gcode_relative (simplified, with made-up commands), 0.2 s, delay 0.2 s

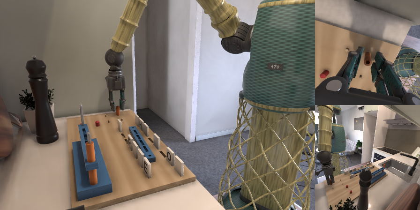R 571 -593 63, 0 0 -100, -88 47 0, 31. Base. Camera 1230 186 381, -74 -60 -30, -63 78 0

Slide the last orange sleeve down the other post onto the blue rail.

G91 G1 X0.0 Y0.0 Z0.0 A0.0 B0.0 C0.0 S0.2
